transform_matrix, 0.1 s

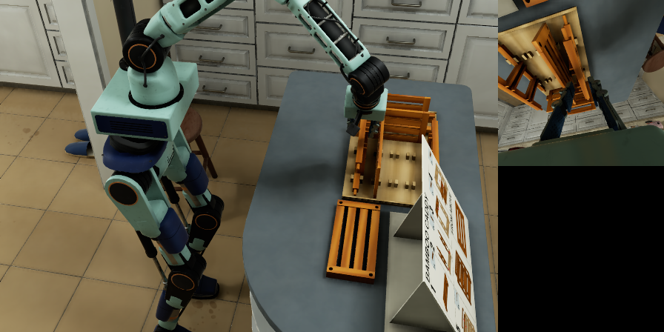R 588 -9 162, 0 47 -88, -100 1 0, 35. Base. Camera 577 -1245 1130, -17 72 -67, 98 20 -4
matrix: -0.009 -1.000 0.002 0.588 -0.885 0.009 0.466 -0.009 -0.466 0.003 -0.885 0.162; gripper: 0.035
base: 0.000 0.000 0.000

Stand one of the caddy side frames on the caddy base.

matrix: -0.011 -1.000 0.007 0.588 -0.883 0.013 0.468 -0.007 -0.468 -0.001 -0.884 0.158
